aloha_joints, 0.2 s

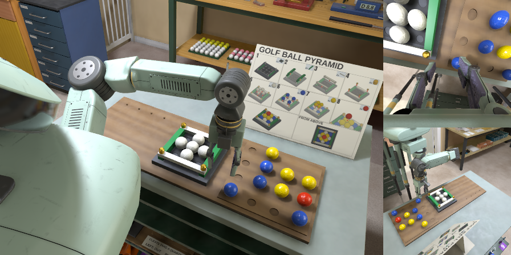R joints -20 112 72 114 62 96 -98, 521 -279 108, 0 -1 -100, -2 -100 1, 51. Torso joints 593. Base. Camera -50 -296 703, 75 14 -64, 22 -98 4
[-0.347, 1.957, 1.253, 1.989, 1.090, 1.671, -1.716, 0.42, 0.593, 0.000, 0.000, 0.000]

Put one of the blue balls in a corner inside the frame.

[-0.266, 1.966, 1.295, 1.977, 1.100, 1.647, -1.831, 0.43, 0.592, 0.000, 0.000, 0.000]
